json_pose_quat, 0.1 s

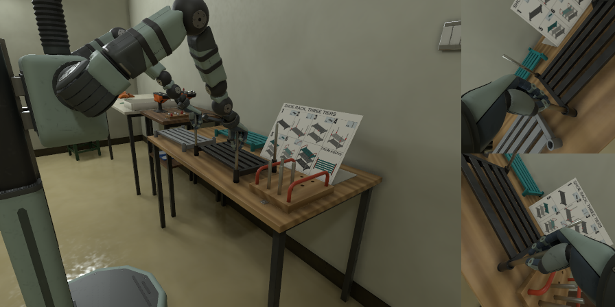R 555 -166 846, 2 0 -100, 98 18 2, 5, tips 12 25 105, 19 41 104, 5 44 104, -8 37 47. L 597 193 853, 0 -1 -100, -98 18 0, 0, tips 18 -33 104, 20 -42 105, 5 -48 105, -8 -36 47. Base. Camera -64 -868 1147, 61 72 -33, 77 -64 1
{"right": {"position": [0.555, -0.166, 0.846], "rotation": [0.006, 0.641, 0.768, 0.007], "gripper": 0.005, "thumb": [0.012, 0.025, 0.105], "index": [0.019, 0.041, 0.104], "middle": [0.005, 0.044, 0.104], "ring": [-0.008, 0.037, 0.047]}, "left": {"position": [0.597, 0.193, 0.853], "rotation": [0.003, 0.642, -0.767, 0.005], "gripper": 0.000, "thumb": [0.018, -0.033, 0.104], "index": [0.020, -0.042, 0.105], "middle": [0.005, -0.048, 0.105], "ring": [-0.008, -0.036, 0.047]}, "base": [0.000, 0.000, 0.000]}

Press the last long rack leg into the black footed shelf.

{"right": {"position": [0.553, -0.172, 0.824], "rotation": [-0.002, 0.642, 0.767, -0.003], "gripper": 0.000, "thumb": [0.014, 0.038, 0.101], "index": [0.019, 0.040, 0.103], "middle": [0.004, 0.041, 0.102], "ring": [-0.008, 0.037, 0.046]}, "left": {"position": [0.600, 0.195, 0.853], "rotation": [0.002, 0.643, -0.766, 0.003], "thumb": [0.014, -0.042, 0.101], "index": [0.019, -0.038, 0.103], "middle": [0.005, -0.042, 0.102]}}
